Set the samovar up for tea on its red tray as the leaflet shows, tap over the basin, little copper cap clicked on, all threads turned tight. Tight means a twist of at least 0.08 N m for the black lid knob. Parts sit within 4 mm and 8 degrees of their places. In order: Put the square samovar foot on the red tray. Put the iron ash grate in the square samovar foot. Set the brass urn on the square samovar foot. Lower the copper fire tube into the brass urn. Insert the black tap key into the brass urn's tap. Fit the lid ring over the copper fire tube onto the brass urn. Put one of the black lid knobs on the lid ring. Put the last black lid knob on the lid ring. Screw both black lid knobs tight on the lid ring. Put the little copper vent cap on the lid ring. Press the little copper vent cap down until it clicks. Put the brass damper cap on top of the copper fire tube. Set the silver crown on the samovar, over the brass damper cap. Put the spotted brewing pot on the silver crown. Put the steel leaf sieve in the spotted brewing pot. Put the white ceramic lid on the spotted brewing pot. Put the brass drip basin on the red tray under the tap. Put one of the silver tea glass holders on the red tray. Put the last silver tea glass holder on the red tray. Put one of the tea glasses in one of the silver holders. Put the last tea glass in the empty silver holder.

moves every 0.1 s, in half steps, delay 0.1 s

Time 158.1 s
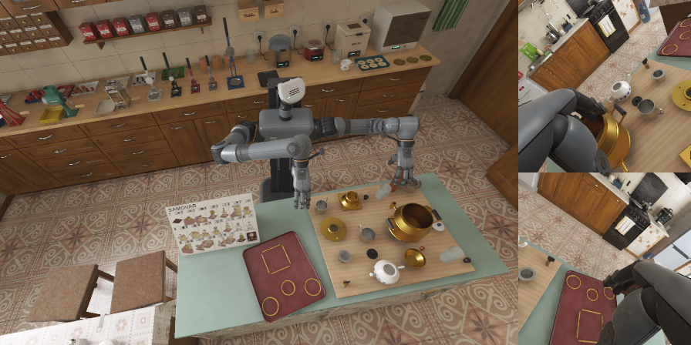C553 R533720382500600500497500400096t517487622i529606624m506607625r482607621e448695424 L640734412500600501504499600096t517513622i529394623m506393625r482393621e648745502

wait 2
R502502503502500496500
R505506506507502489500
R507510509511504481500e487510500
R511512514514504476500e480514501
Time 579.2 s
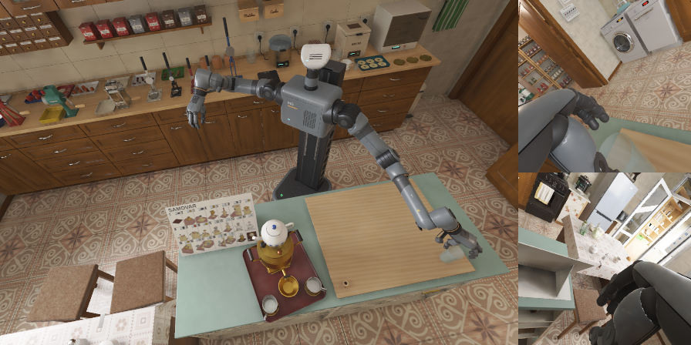C553 R413700480492598484456482412028t517525623i526569625m506569624r487540567e445711580 L702783336518598489415521549071t516497624i528410625m506410625r487460566e645742440

L500530500
hold
hold
hold
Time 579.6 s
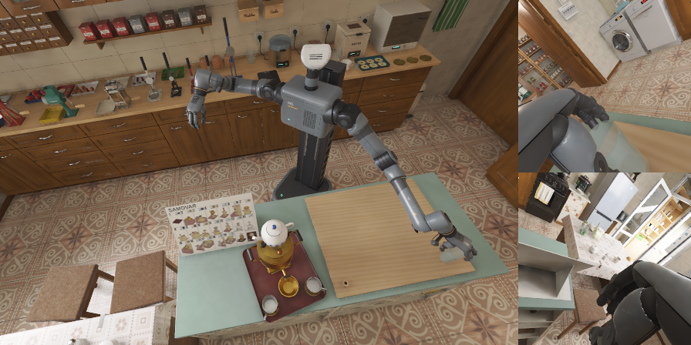C553 R413699480492598484456482412028t517525623i526569625m506569624r487540567e445710580 L701790336518598489415521549071t516497624i528410625m506410625r487460566e643744440

L500502500t500495500i500505500m500505500
L500504500
Li500505500m500505500
Lt500496500i500505500m500505500
Lt500496500i500505500m500505500
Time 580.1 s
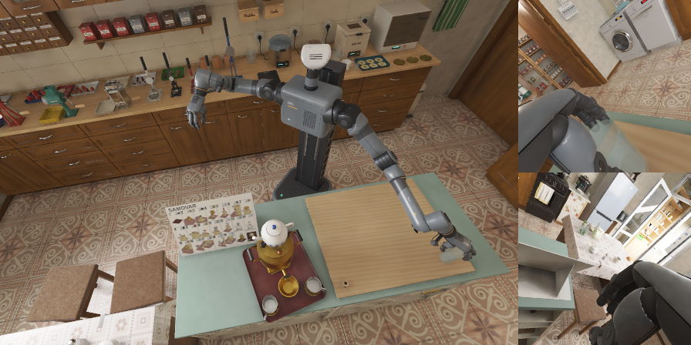C553 R414699480492598484456482412028t517525623i526569625m506569624r487540567e445710580 L702790336518598489415521548063t516493624i527414625m506414625r487460566e643744440

Lt500496500i500505500m500500499
Lt500501500i500505500m500499500
Lt500497500i500501500m500502500
Lt501492500i500503500m500505500r500499498
Lt501486499i500504499m500507499r500500497
L500498500
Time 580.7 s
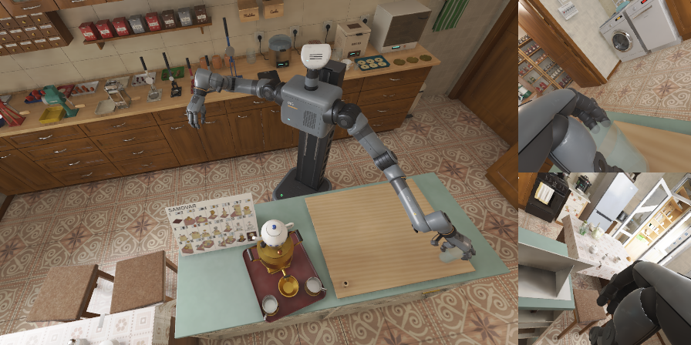C553 R413699480492598484456482412028t517525623i526569625m506569624r487540567e445710580 L702790336518598489415521548057t516492624i527419625m506417625r487460566e643744440

L500490500t501487499i500506499m500507499r500500497
L498466501r500500497
L490442500502502499500
L451440493502514499500r500500497
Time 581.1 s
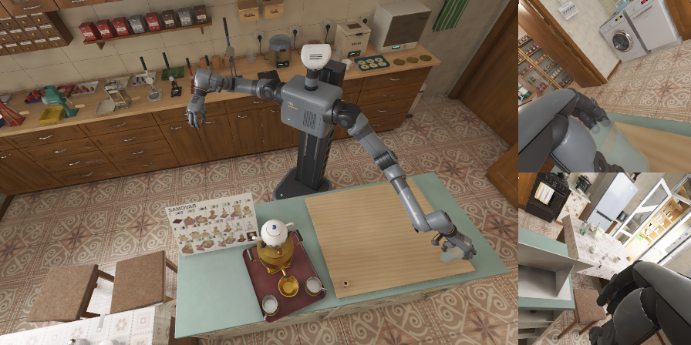C553 R414699480492598484456482412028t517525623i526569625m506569624r487540567e445710580 L701787336518598489415521548055t517490624i527419624m506417624r487460562e644743440

L406450485500528500500
L380470481500538500500
L369482480500540500500r500499498e503516523
L364488478501542502500
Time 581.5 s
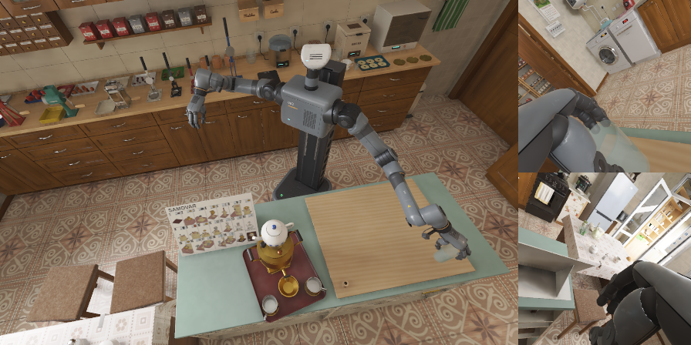C553 R414699480492598484456482412028t517525623i526569625m506569624r487540567e445710580 L684777334517598486426522563055t517490624i527419624m506418624r487460559e645746445

L364490478501542502500
L363490476500542503500r500499499
L363490476500542503500
L363488476500542500500e490498485
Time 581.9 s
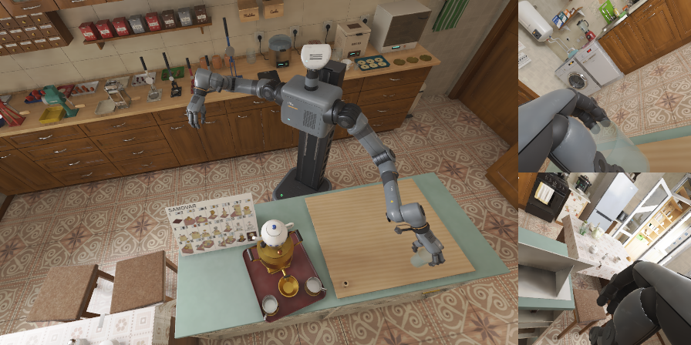C553 R414699480492598484456482412028t517525623i526569625m506569624r487540567e445710580 L655775329512598482448521583055t517490624i527419624m506418624r487459557e644748447

L364488478500542500500
L366488479500542500500
L364488478500542503500
L363488476500542503500
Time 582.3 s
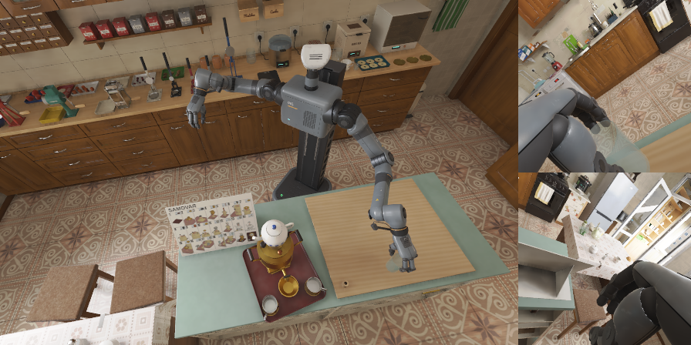C553 R414699480492598484456482412028t517525623i526569625m506569624r487540567e445711580 L625773324506598480477521595055t517490624i527419624m506418624r487458557e641748442

L364488478500542500500
L366488476500542500500
L366488476500542503500
L366488476500542503500
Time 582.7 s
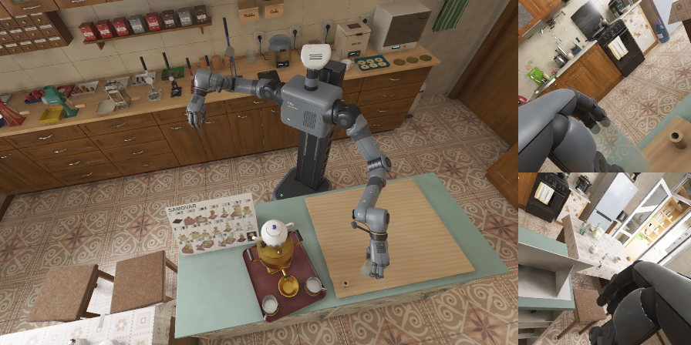C553 R413699480492598484456482412028t517525623i526569625m506569624r487540567e445711580 L595770319500598479507521598055t517490624i527419624m506418624r487458557e634747433

L364488478498540501500
L364488478498540501500
L364490478501542502500
L370496478501540502500
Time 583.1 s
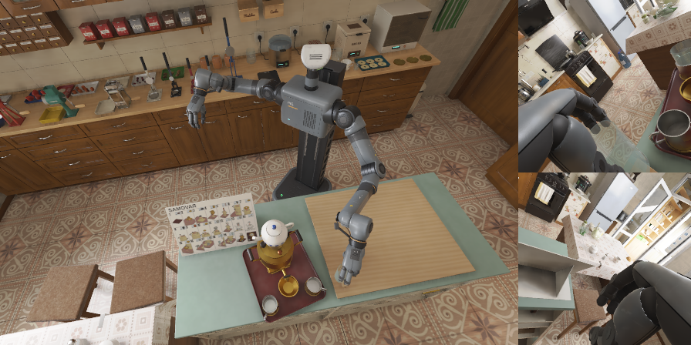C553 R414699480492598484456482412028t517525623i526569625m506569624r487540567e445711580 L566768314493598480536521591055t517490624i527419624m506418624r487458557e622743422

L383506481498536501500
L423526487498524501500
L467542493
L494534499501502502500
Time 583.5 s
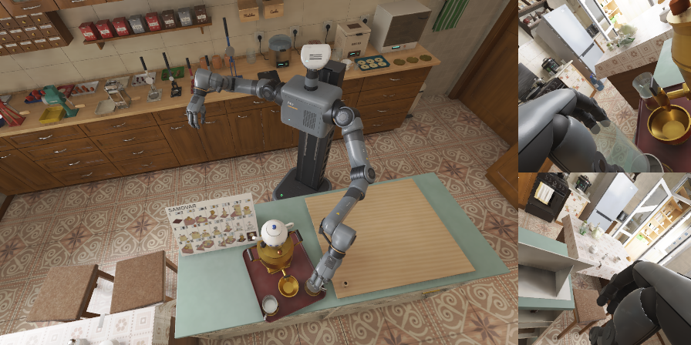C553 R413700480492598484456482412028t517525623i526569625m506569624r487540567e445711580 L541770311488598483558521579055t517490624i527419624m506418624r487458557e606738414

L502512499
hold
hold
hold
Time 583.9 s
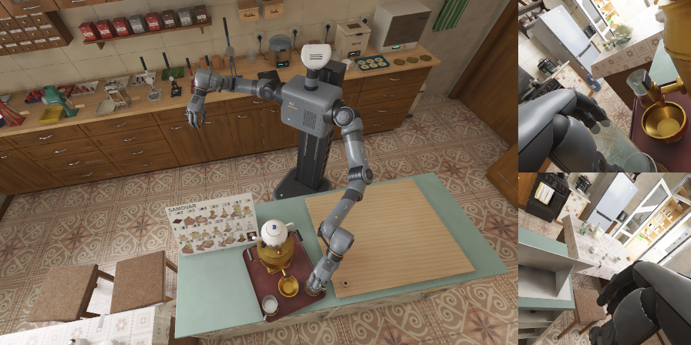C553 R414699480492598484456482412028t517525623i526569625m506569624r487540567e445711580 L541774310487598484559521578055t517490624i527419624m506418624r487458557e604739414

L500510500499500496500
L499520498498500494500
L499520498499500496500
L500518500
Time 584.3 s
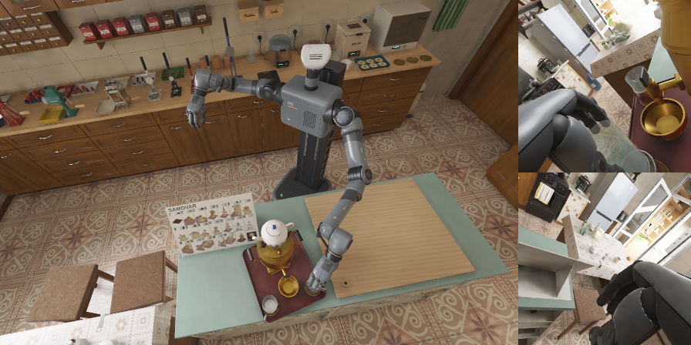C553 R414699480492598484456482412028t517525623i526569625m506569624r487540567e445711580 L541777310490598483559520578055t517490624i527419624m506418624r487458557e604739414

L500520500
L501526502
L500534500
L500542500t500488499i500506500r500499499
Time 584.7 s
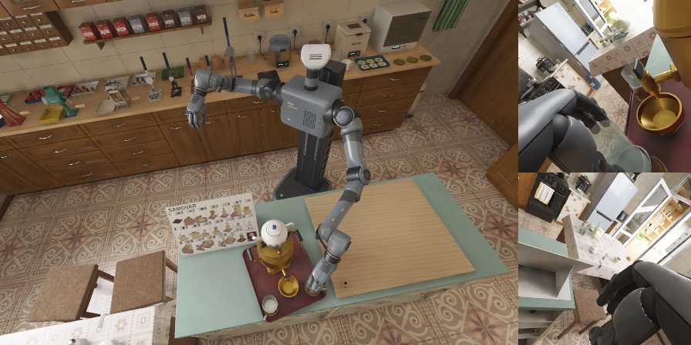C553 R413700480492598484456482412028t517525623i526569625m506569624r487540567e445711580 L540781310490598483560519578055t517490624i527419624m506418624r487458557e602740415

L498538501
L500528500
L501514502
L501504502
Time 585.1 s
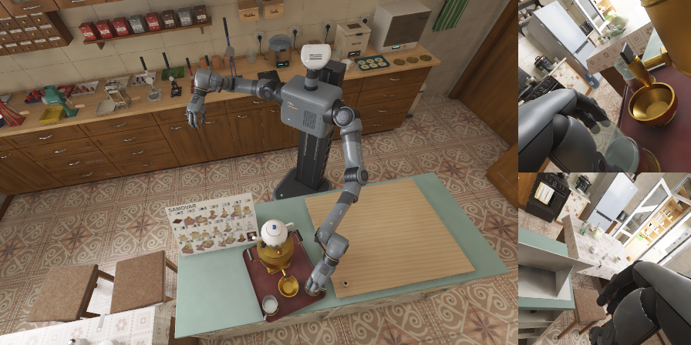C553 R413700480492598484456482412028t517525623i526569625m506569624r487540567e445711580 L541789310490598483560519578055t516490624i527419624m506418624r486457556e600742416

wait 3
L500500500t500494500i500503500m500503500
L500498500t501500500i500500501m500501500
Lt500501500i500499500m500499500
L500494500t500501500i500498500m500498500
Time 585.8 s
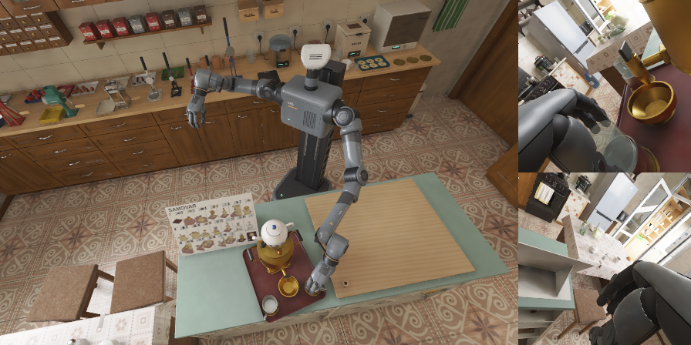C553 R413700480492598484456482412028t517525623i526569625m506569624r487540567e445711580 L541790310490598483559519578056t516491624i527419625m506417625r486457556e600742416

L500474500t500502500i500498500m500497500
L501450502t500502500i500497500m500497500
L508424517t500507500i501493500m500494500r500501504
L512410534t500505500r500503506
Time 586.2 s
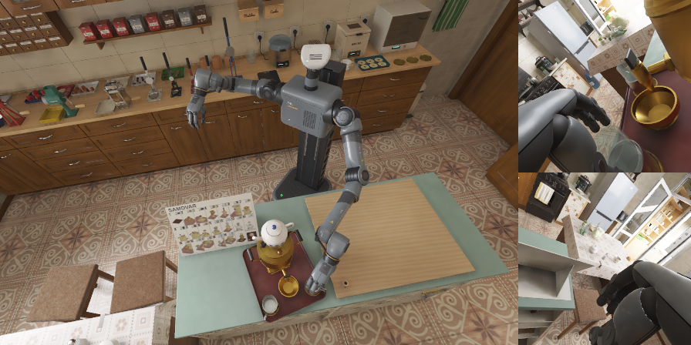C553 R413700480492598484456482412028t517525623i526569625m506569624r487540567e445711580 L541784310490598483559519578061t516493624i527417625m506414625r486457556e602741415

L517410550t500503500m500497500r500502507
L519418559i500498500r500501506e562496514
L516438549r500500505
L512458534
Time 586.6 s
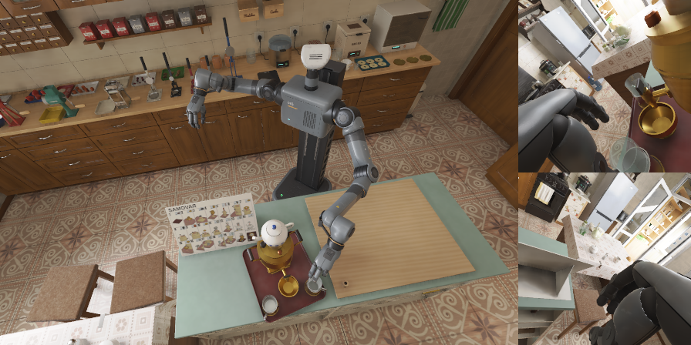C553 R413699480492598484456482412028t517525623i526569625m506569624r487540567e445711580 L544766320490598483559520578071t516497624i527410625m506410625r487460563e614741418

L505480516
L501494504
hold
hold
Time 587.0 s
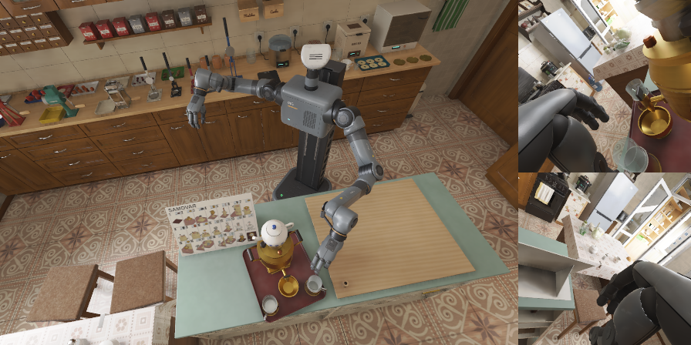C553 R413699480492598484456482412028t517525623i526569625m506569624r487540567e445711580 L545760324490598483559519578071t516497624i528410625m506410625r487460566e618740419

hold
hold
hold
hold
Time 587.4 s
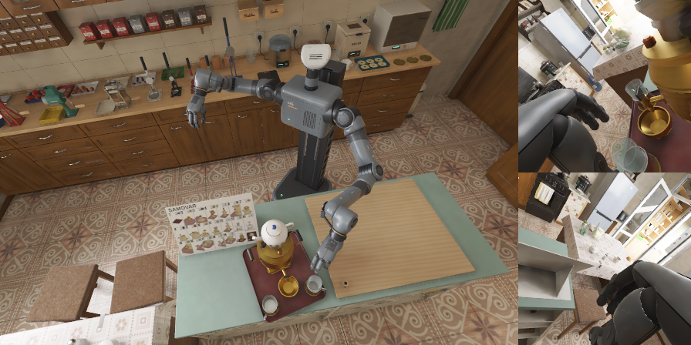C553 R413699480492598484456482412028t517525623i526569625m506569624r487540567e445711580 L545760324490598483560519578071t516497624i528410625m506410625r487460566e618740419

hold
hold
hold
hold
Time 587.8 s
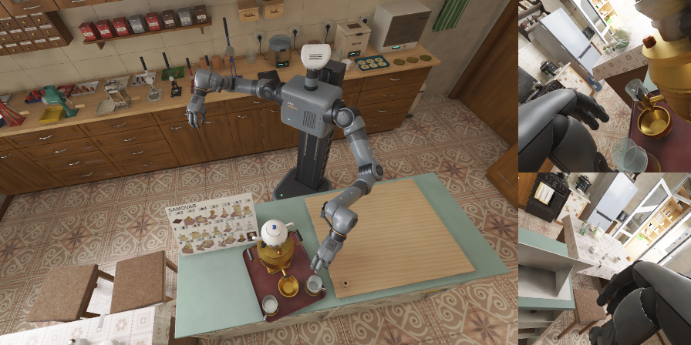C553 R413700480492598484456482412028t517525623i526569625m506569624r487540567e445711580 L545760324490598483560519578071t516497624i528410625m506410625r487460566e618740419

done
